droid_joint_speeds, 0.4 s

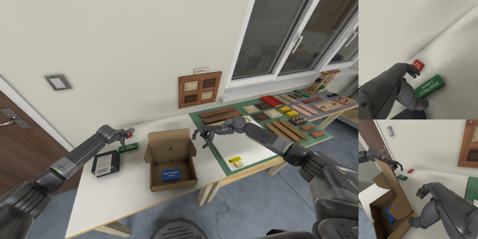R joints 45 53 -58 83 121 -51 -12, 461 -185 171, -37 65 -67, 88 48 -1, 61, tips 15 9 124, 24 85 125, 6 85 125, -10 40 66, -21 39 60. L joints 48 37 -58 78 31 -60 49, 589 257 90, -1 -1 -100, -99 -14 1, 71, tips 15 -4 124, 24 -89 125, 6 -89 125, -10 -40 66, -22 -40 59. Torso joints 389. Base. Camera 75 -13 708, 73 -11 -67, -15 -99 0

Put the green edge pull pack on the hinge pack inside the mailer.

[0.00, 0.00, 0.00, 0.01, 0.00, 0.00, 0.00, 0.36, 0.000, 0.000, 0.000, 0.000, 0.000, 0.000, 0.000, 0.000, 0.000, 0.000, 0.000, 0.000, 0.000, 0.000, 0.000, -0.01, -0.13, -0.01, -0.28, -0.06, 0.16, -0.03, 0.26, 0.000, 0.000, 0.000, 0.000, 0.000, 0.000, 0.000, 0.000, 0.000, 0.000, 0.000, 0.000, 0.000, 0.000, 0.000, 0.000, 0.000, 0.000, 0.000]
